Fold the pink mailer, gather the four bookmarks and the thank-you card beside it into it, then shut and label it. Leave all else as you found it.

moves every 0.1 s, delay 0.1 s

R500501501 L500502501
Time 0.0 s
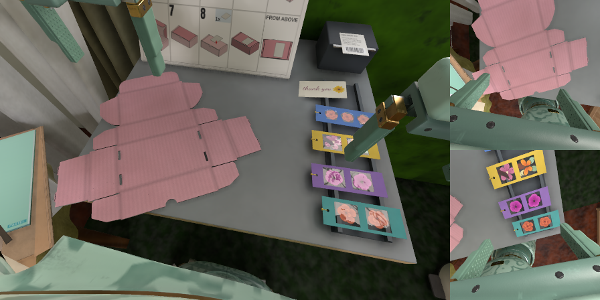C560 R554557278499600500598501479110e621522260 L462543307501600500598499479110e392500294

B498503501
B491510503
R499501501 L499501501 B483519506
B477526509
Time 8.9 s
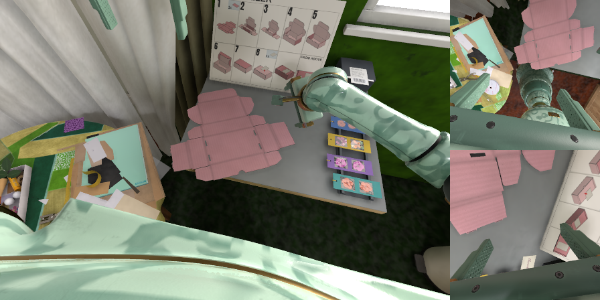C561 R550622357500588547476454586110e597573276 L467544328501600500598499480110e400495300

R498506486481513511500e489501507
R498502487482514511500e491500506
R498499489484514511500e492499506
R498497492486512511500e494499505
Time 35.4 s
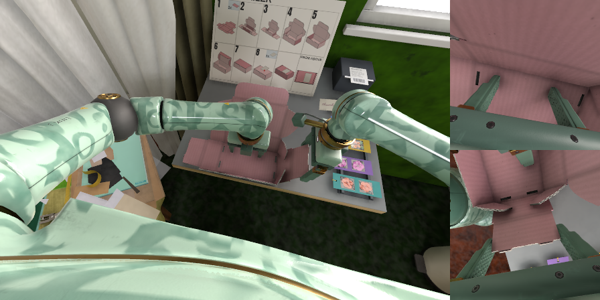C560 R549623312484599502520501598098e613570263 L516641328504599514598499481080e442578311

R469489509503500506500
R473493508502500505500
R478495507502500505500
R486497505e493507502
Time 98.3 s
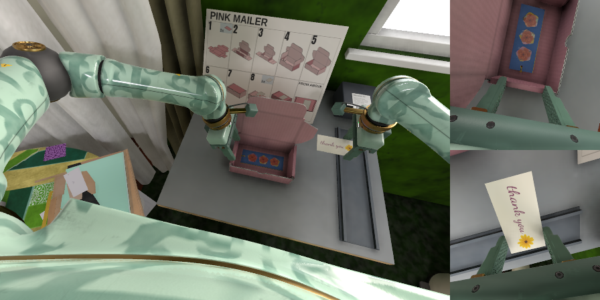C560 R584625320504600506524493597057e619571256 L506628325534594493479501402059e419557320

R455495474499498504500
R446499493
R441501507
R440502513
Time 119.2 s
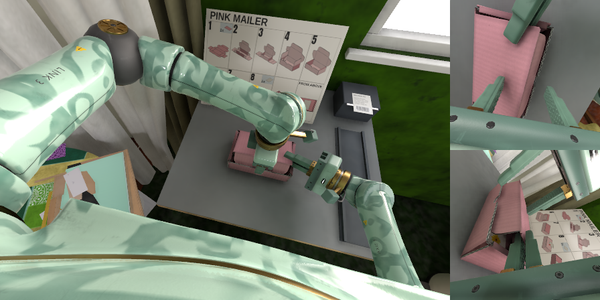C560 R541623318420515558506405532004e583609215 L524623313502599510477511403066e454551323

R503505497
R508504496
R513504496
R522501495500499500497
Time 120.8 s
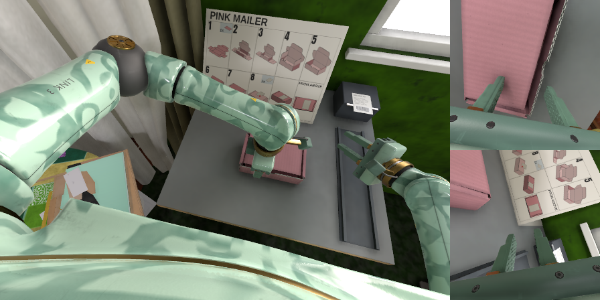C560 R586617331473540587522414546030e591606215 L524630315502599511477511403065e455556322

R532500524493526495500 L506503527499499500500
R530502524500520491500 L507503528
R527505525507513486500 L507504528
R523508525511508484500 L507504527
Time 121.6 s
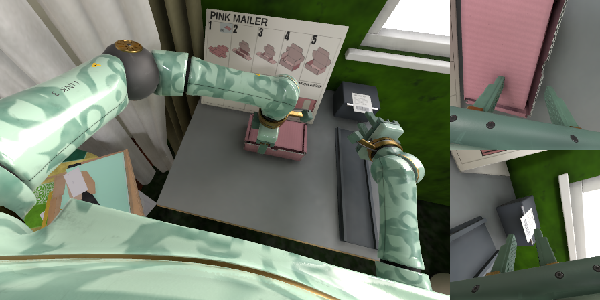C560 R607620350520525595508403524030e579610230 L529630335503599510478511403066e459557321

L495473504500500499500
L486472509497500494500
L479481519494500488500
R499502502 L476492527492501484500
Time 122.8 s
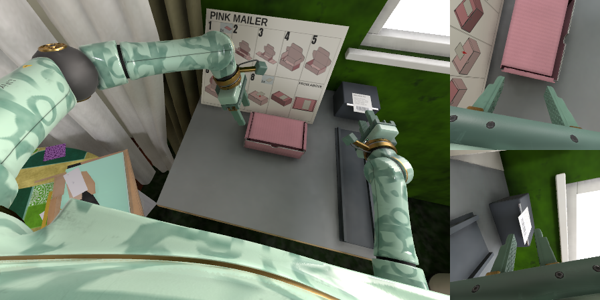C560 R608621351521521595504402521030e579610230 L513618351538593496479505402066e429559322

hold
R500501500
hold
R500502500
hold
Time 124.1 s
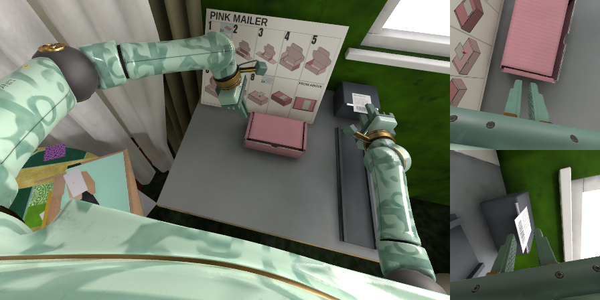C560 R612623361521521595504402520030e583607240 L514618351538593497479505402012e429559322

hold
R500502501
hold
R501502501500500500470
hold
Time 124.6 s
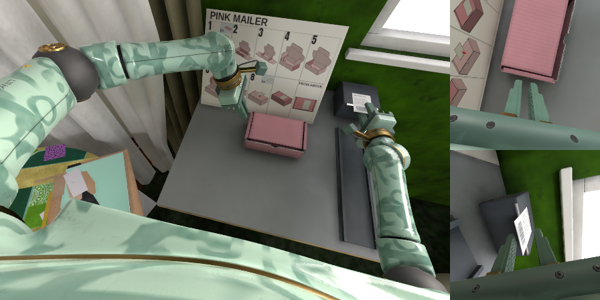C560 R612623361521521595504402521030e583607240 L514618351538593497479505402012e429559322

hold
R500501502
hold
hold
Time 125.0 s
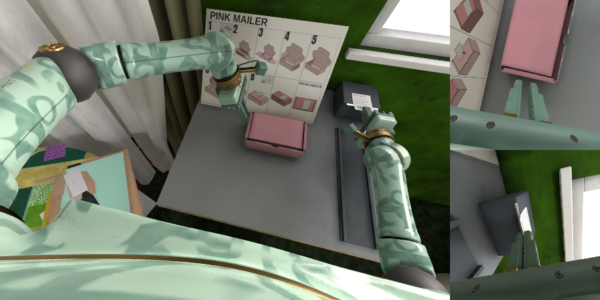C560 R612623361521521595505402520000e583607240 L514618351538593497479505402012e429559322

hold
Re506499494
Re513497493
Re515496492
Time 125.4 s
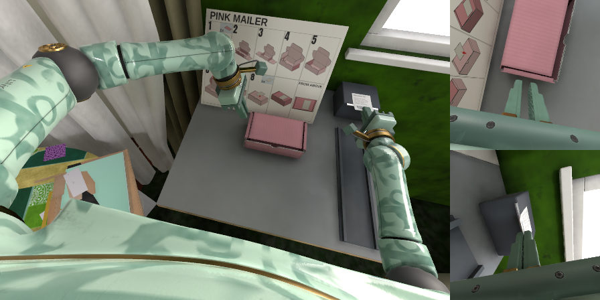C560 R612623361522521595505402520000e585606240 L514618351538593497479505402012e429559322

Re515496492
Re514495493
Re514495493
Re515494493
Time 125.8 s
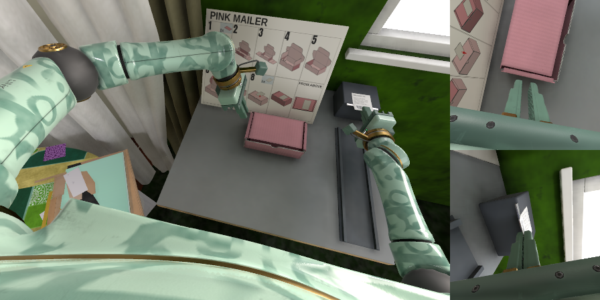C560 R612623361522521595504402520000e591604239 L514618351538593497479505402012e429559322

R500500501499500501500
R500496500498500501500
R500492499
R499488497498500500500
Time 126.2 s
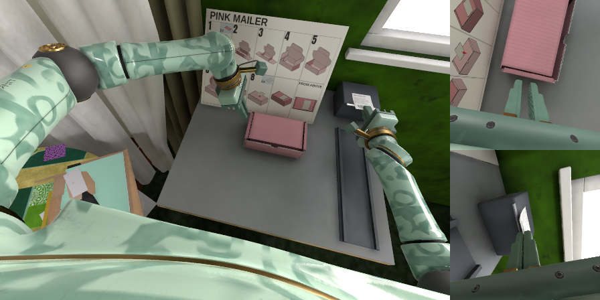C560 R612620361521523595505403522000e596602238 L514618351538593497479505402012e429559322

R493486486
R485484472
R474489462
R464496459
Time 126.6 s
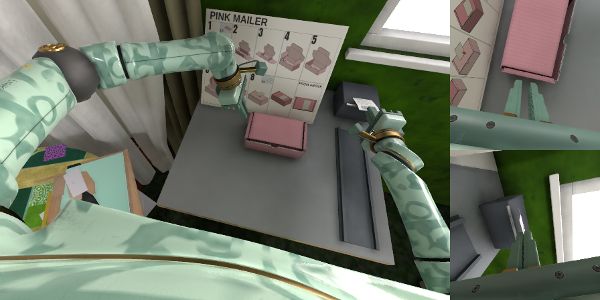C560 R605614349521524595505403524000e598602226 L514618351538593497479505402012e429559322

R456501465
R450502472
R446502480
R443502488
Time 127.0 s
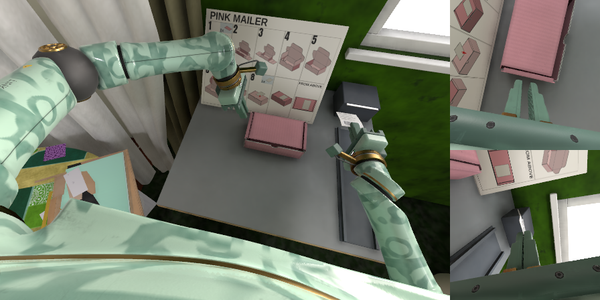C560 R585614335521525595505403524000e583609214 L514619351538593497479505402012e429559322

R442502493501501501500
R442503495
R444504498e453503494
R447507502
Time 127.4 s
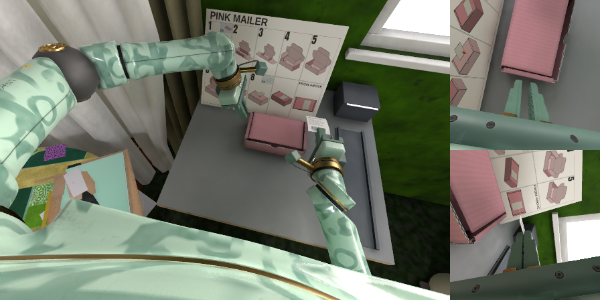C560 R560615332522524594506403524000e561612211 L514618351538593497479505402012e429559322

R455509506
R465510508e474499502
R479507506e489499501
hold
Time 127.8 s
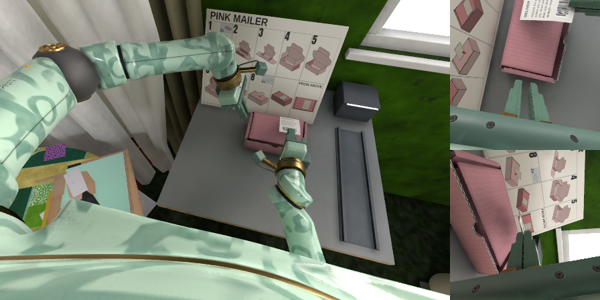C560 R545618334523524594506403523000e550612213 L514619351538593497479505402012e429559322

hold
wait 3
R501502501
hold
R501502501
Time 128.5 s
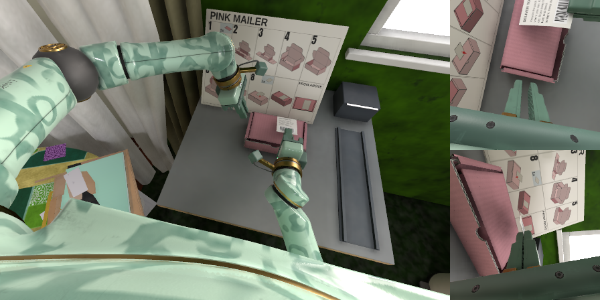C560 R545618334522524594506403524000e550612214 L514619351538593497479505402012e429559322

hold
hold
R500506500 L516502501501500505500
R500512500e503500495 L533504500502500510500
R501515500e503500495 L546505499503499513500
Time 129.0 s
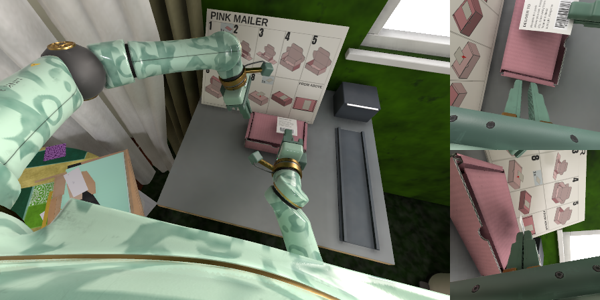C560 R545620334522524594506403524000e551612213 L521619351531595498479505402012e439558323

R501515501e501500495 L551506498504499514500
R500513501e499499495 L551505498504500515500
R499511501e499499495 L548505499504499514500
R500507501 L538512499503499510500
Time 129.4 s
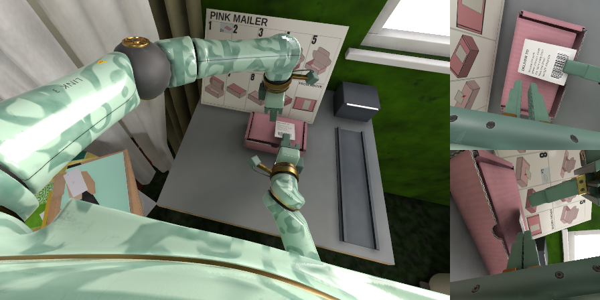C560 R544625334523524594506403523000e551612213 L541621350511599502479504402012e473554316

L525519500502500506500
L512519502502500503500
L505515503
L503513504
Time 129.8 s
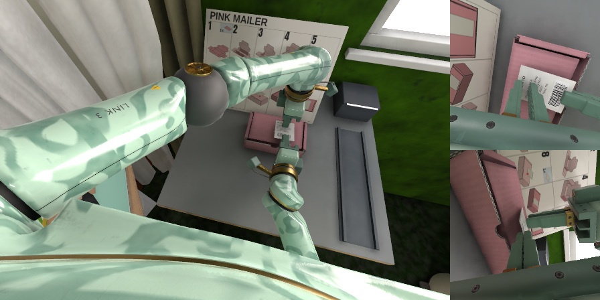C560 R544626334522524594506403523000e551612213 L547627349505600504479505402012e489556306

L503512504500500500500
L503509503
R500502500500500500514
R500501500500500500509
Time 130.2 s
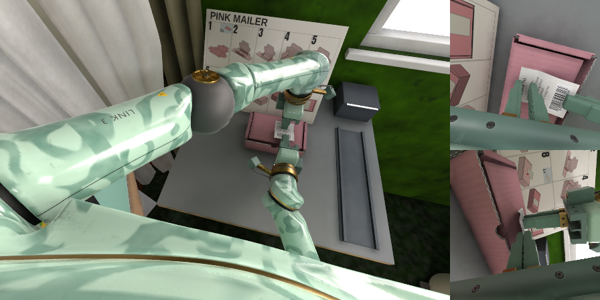C560 R545626334522524594506403523014e551612214 L547629349505600505479505402012e491557304

hold
hold
hold
R500501498
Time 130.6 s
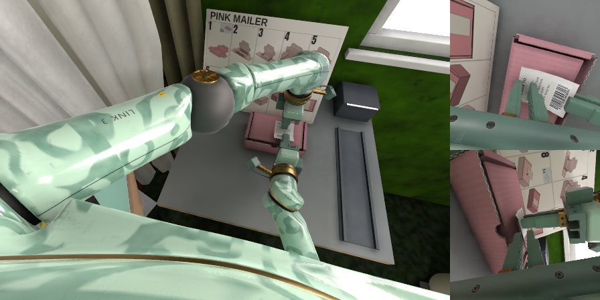C560 R545626334522524594506403523008e551612213 L547629349504600505479506402012e491557304

R499500494
R497500488
R499498484499501500500 L503507503
R515492482496501501500 L504503504
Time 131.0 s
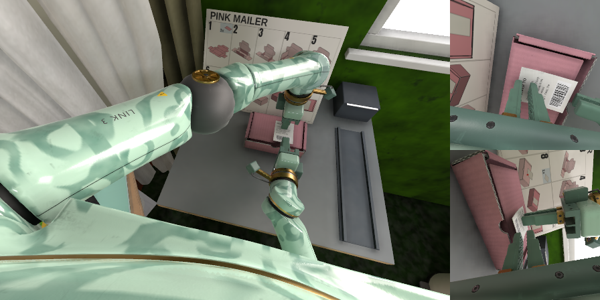C560 R544624328523525594506403524008e550611208 L547628349504600505479506402012e491557304

R532486483492501502500 L504499502
R543485489490500502500 L501498492
R546487496489500502500e542499501 L497501484
R547487501488500503500 L497506488
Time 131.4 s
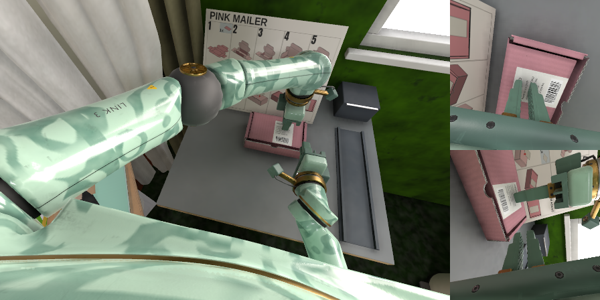C560 R560618323522538590509407537008e564611205 L547628345505600505479506402012e482558310

R549487501488500503500 L499509496
R550488500489500503500 L502509500
R548489498489500503540 L502507501
R544491496489500503540 L502503501
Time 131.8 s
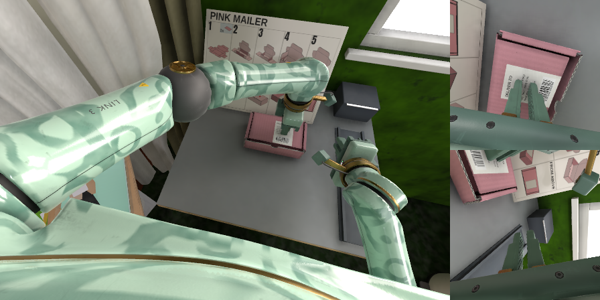C560 R581612322519553583512415552017e581609212 L546629344504600505479506402012e482558311

R541493494490501503540 L501499500
R534494494492501502533 L499498490
R526495494494500501500 L496500481e481495514
R514498497496500501500 L497505487
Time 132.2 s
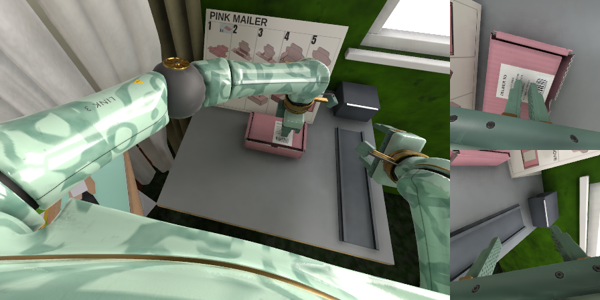C560 R596608319518563576514422561080e593605214 L545628338505600504479505402012e477558314

L499509497
R501501502 L501509501
L501508502
hold
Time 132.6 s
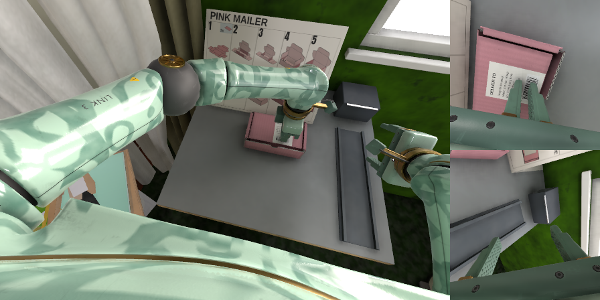C560 R597608319517564575515423562080e594604215 L545629338505600504479505402012e477558314

hold
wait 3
R500503503
hold
R501502502
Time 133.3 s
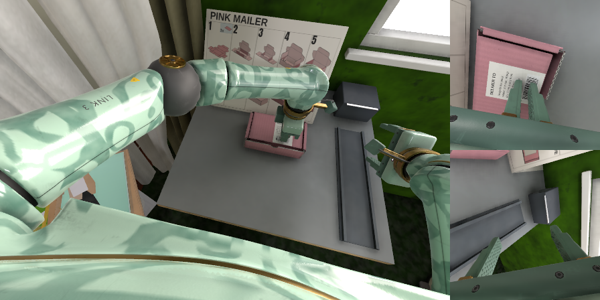C560 R597608319518564575515423562080e594604215 L545629337504600504479505402012e477558314

hold
hold
L499492502
L494478503500500499540
L479473507501500495540
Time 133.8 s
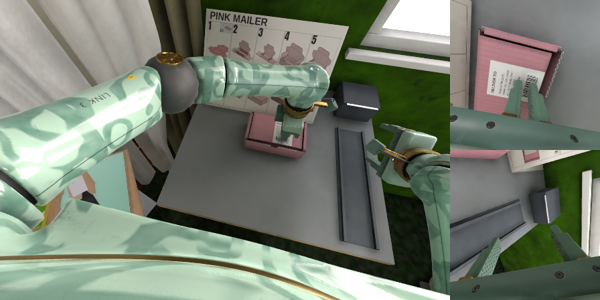C560 R597608319517564575515423563080e594604214 L543625337505600504479505402033e473555316

L464477509501499492540
L456481511501499490528
L454483511501499490500
L453484510500499490500
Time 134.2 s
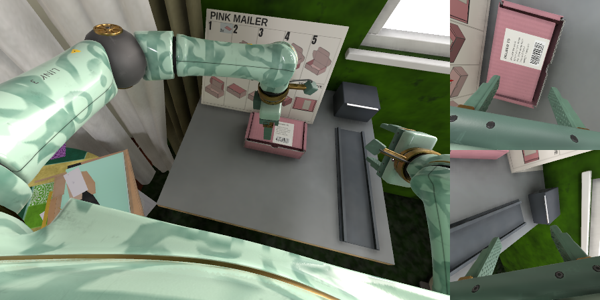C560 R597608319517564575515423562080e594604214 L526615340518598508481511402080e446552324

L454484510500500490500
L457486510501500491500
L461488509501499492500
L467490508500499493500
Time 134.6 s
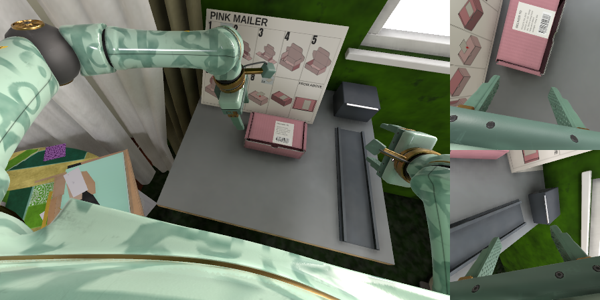C560 R597608319517564575515423562080e594604215 L507608344532594510484516403080e420551322

L474492507500500495500
L485496505
hold
hold
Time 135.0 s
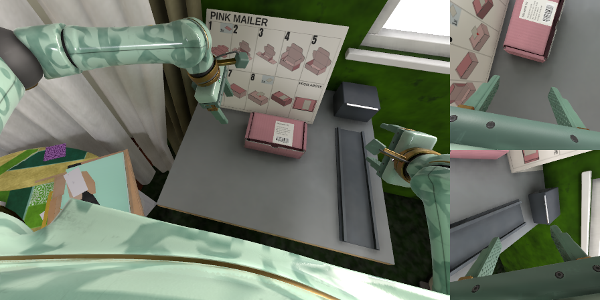C560 R597608319517564575515423562080e594604215 L500605345536593510485517403080e411550319

hold
hold
hold
L500501501
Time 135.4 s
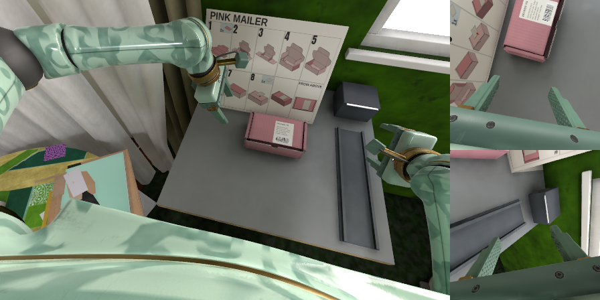C560 R597608319518564575515423562080e594604215 L500606345536593510485516403080e412550319

hold
hold
hold
hold
